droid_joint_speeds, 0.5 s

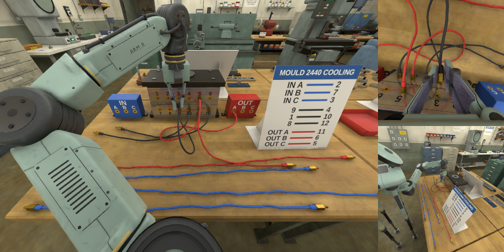R joints -44 117 66 94 -120 -109 -57, 661 -85 147, -1 0 -100, 9 100 0, 14. Torso joints 537. Base. Head -14 41. Camera 238 -21 405, 73 -19 -66, -25 -97 0

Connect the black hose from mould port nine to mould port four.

[0.33, -0.04, 0.16, -0.22, 0.13, 0.03, 0.24, 1.00, 0.000, 0.000, 0.000, 0.000, 0.00, 0.00]
